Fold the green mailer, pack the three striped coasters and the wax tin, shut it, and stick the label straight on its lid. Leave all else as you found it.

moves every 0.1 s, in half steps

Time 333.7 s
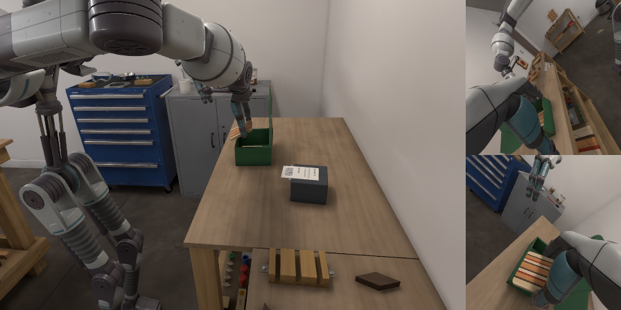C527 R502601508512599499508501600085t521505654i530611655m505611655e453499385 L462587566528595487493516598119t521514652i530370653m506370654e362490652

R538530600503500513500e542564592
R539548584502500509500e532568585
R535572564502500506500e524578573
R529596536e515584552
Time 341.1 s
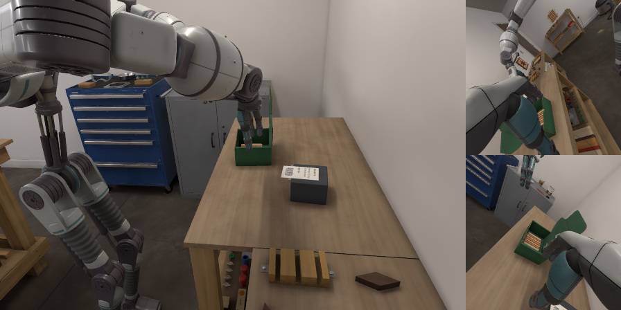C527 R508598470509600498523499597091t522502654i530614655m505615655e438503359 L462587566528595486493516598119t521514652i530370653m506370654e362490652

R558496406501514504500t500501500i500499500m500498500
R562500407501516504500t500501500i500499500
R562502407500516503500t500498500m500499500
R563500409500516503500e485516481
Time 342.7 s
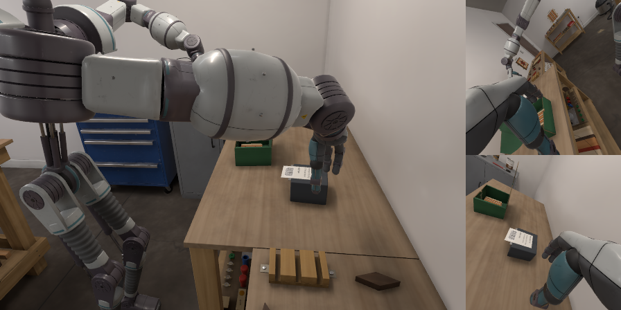C527 R548598408500600500555500584083t522506654i530610655m506611655e433517351 L462587566528595486493516598119t521514652i530370653m506370654e362490652

hold
hold
B500498500
B501496500
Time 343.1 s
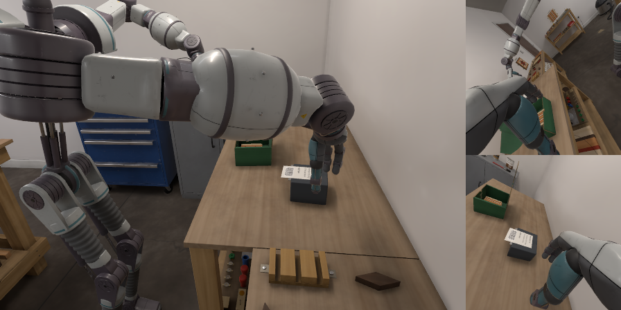C527 R548598408500600500555500584083t522506654i530610655m506611655e433517351 L462587566528595486493516598119t521514652i530370653m506370654e362490652

B502493500
B502491500
B502488500
B503485500
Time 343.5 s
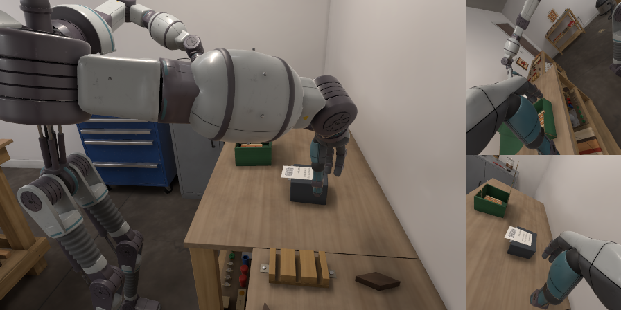C527 R548598404500600500555500584083t522506654i530610655m506611655e433517347 L462587563528595486493516598119t521514652i530370653m506370654e362490648

B504482500
B504480500
B504478500
B504476500
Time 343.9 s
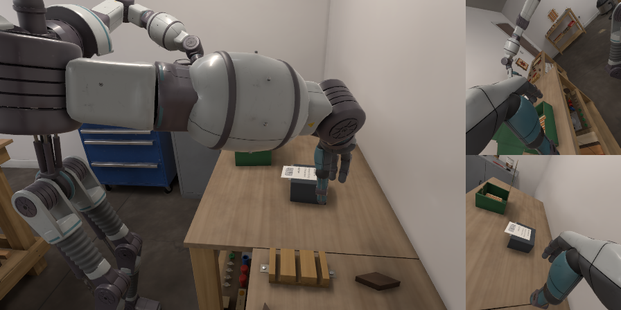C527 R549598397500600500555500584083t522506654i530610655m506611655e434517339 L463587556528595486493516598119t521514652i530370653m506370654e362490640

B505474500
B506472500
B506470499
B506468499
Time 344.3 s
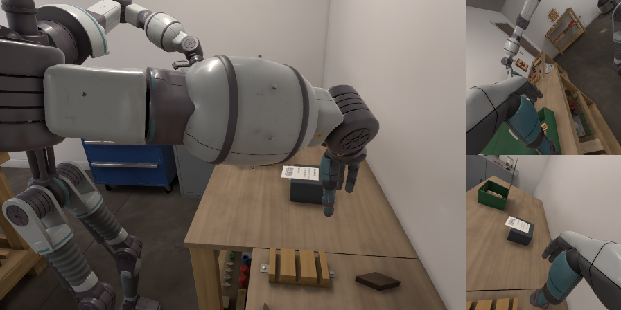C527 R549598386500600500555500584083t522506654i530610655m506611655e434517327 L463587544528595486493516598119t521514652i530370653m506370654e363490628

B507466500
B508465500
B508463500
B507462500
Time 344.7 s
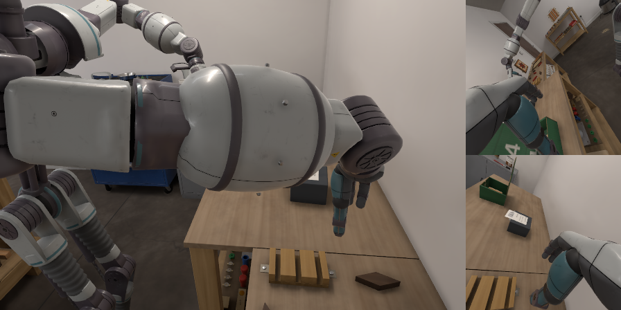C527 R550598369500600500555500584083t522506654i530610655m506611655e435517312 L464587528528595486493516598119t521514652i530370653m506370654e364490614

B507461500
B508460500
B508459500
B508459500
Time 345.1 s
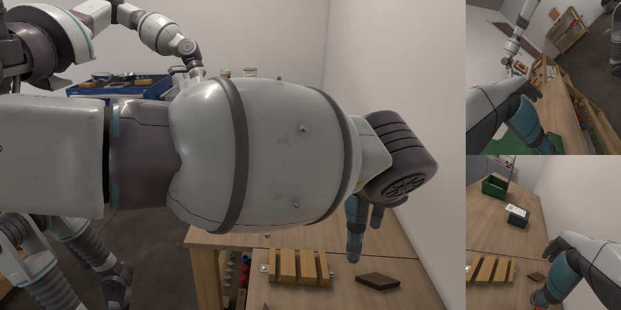C527 R551598352500600500555500584083t522506654i530610655m506611655e436517295 L465587511528595486493516598119t521514652i530370653m506370654e365490597

B508459499
B509458499
B509458500
B509458500
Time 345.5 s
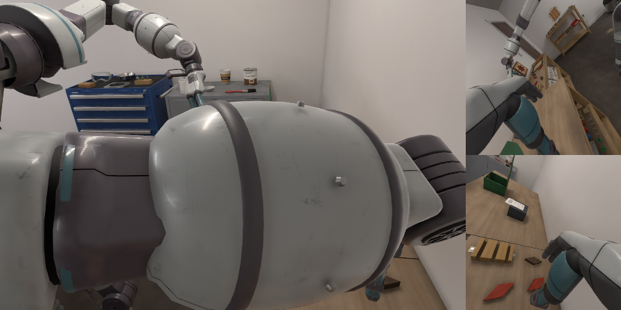C527 R552598334500600500555500583083t522506654i530610655m506611655e437517278 L466587493528595486493516598119t521514652i530370653m506370654e366490579

B508459500
B508459500
B508459500
B508460500
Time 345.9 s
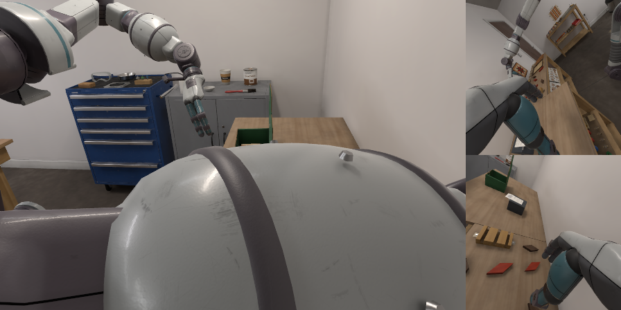C527 R553598317500600500555500583083t522506654i530610655m506611655e437517260 L467587475528595486493516598119t521514652i530370653m506370654e367490561

B508461499
B507462499
B507464500
B507465500
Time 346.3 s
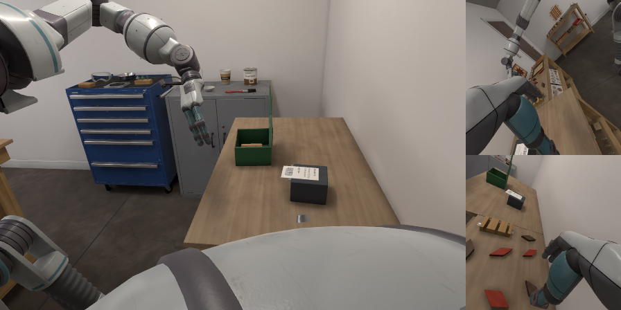C527 R553598300500600500555500583083t522506654i530610655m506611655e438517244 L468587459528595486493516598119t521514652i530370653m506370654e368490545

B507466500
B506468500
B506470500
B506472500
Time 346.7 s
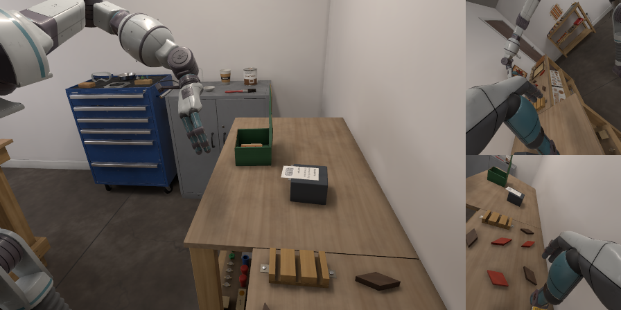C527 R554598286500600500555500583083t522506654i530610655m506611655e439517230 L468587445528595486493516598119t521514652i530370653m506370654e369490531

B505474500
B505476500
B504478500
B504481500
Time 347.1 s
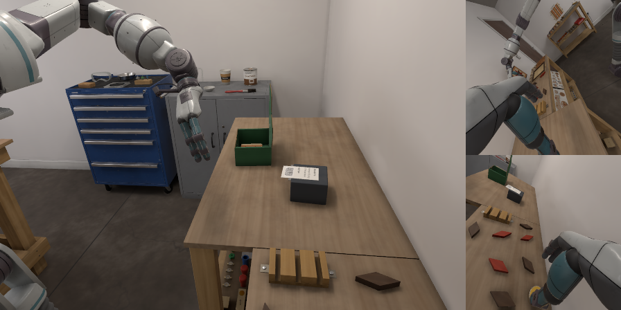C527 R555598276500600500555500583083t522506654i530610655m506611655e439517220 L469587435528595486493516598119t521514652i530370653m506370654e369490521

B503484500
B503486499
B503488500
B502490500
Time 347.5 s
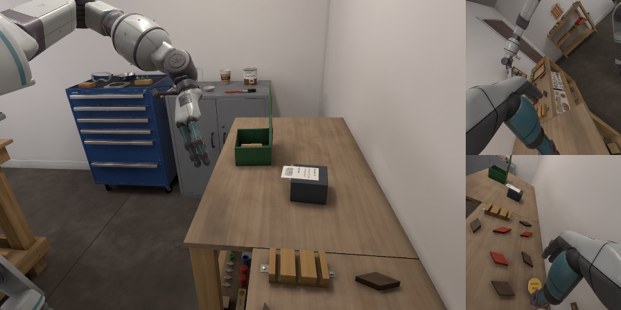C527 R555598269500600500555500583083t522506654i530610655m506611655e439517213 L469587428528595486493516598119t521514652i530370653m506370654e370490515

B501493500
hold
hold
hold
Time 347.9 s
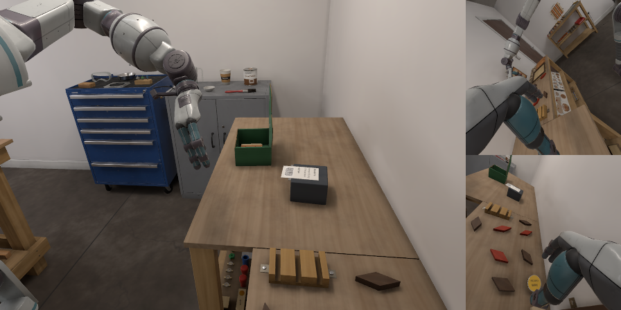C527 R555598267500600500555500583083t522506654i530610655m506611655e439517211 L469586426528595486494516598119t521514652i530370653m506370654e370490513

hold
hold
hold
hold
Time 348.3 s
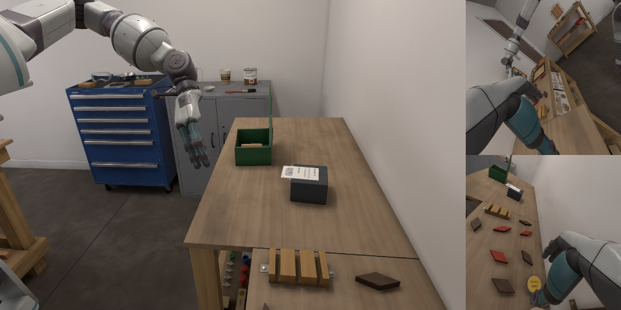C527 R555598268500600500555500583083t522506654i530610655m506611655e439517212 L469587427528595486493516598119t521514652i530370653m506370654e370490513

hold
hold
hold
R524522501t500498500
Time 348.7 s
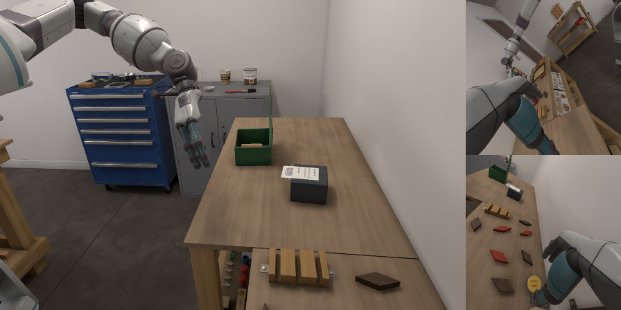C527 R555598268500600500555500583083t522506654i530610655m506611655e439517211 L469587427528595486494516598119t521514652i530370653m506370654e370490513

R548546503t500502500i500498500m500499500
R555566505t500500499i500499500
R549568504e538548554
R530572502t500504500i500497500m500497500e526544543
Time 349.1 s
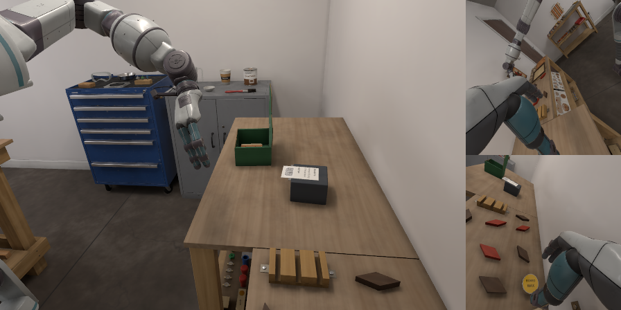C527 R565610268499600500555500583082t522507653i530609655m506610655e447527222 L470587427528595486493516598119t521514652i530370653m506370654e370490513

R508572501t500502500i500499500m500499500e514542527
R499546498t500501500m500499500e504528512
R499518498i500501500e501510502
hold
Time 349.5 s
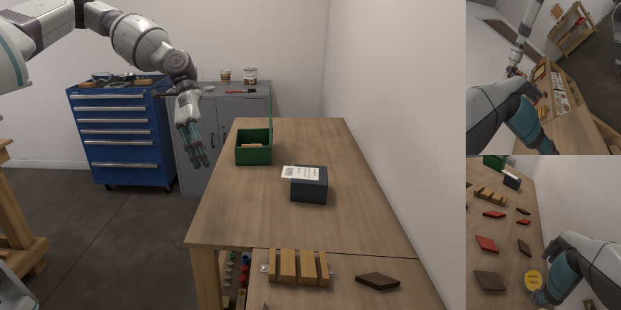C527 R566619268500600500555500583079t522508653i530607655m506609655e449532226 L469586426528595486494516598119t521514652i530370653m506370654e370490513

hold
hold
hold
hold
hold
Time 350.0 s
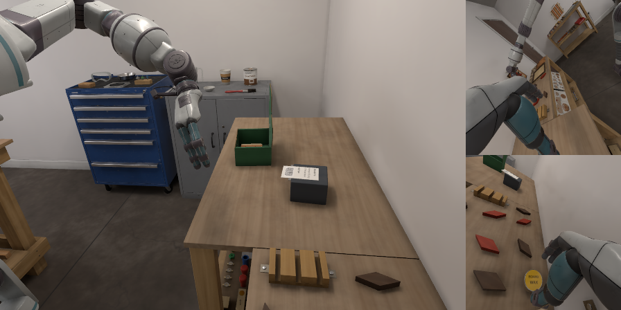C527 R566620269500600500555500583079t522508653i530608655m506609655e449532225 L469587427528595486494516598119t521514652i530370653m506370654e370490513

R500498500
hold
hold
hold
R500506500t500501500
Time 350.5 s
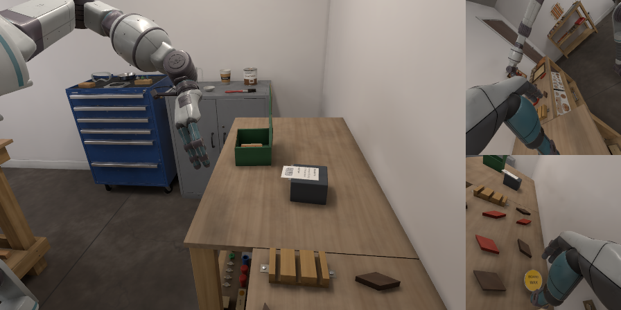C527 R566619269500600500555500583079t522508653i530608655m506609655e449532225 L469587427528595486493516598119t521514652i530370653m506370654e370490513

R501530502i500499500m500498500
R502558503t500502500
R501568504t500503500m500499500
R501554502t500507500i500497500m500499500
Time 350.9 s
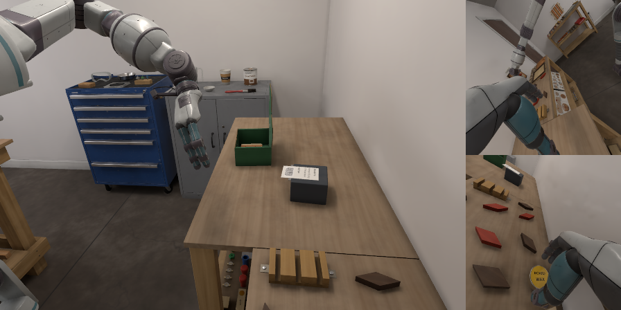C527 R566630269500600500555500583076t522510653i530607655m506607655e450539229 L470587427528595486493516598119t521514652i530370653m506370654e370490513

R502528499t499501500i500501500
Ri500499500m500498500
hold
hold
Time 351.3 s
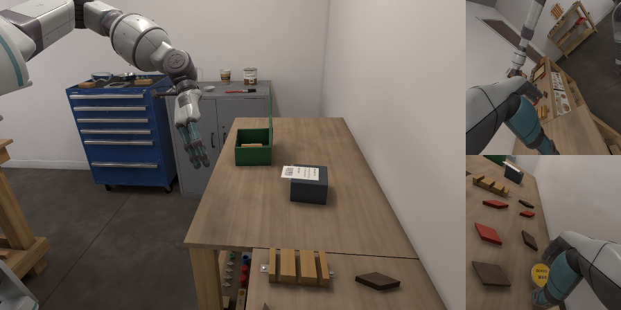C527 R566632269500600500555500583074t521511653i530606655m506605655e450541230 L469586427528595486494516598119t521514652i530370653m506370654e370490513

Ri500499500
hold
R500502500
R500502500
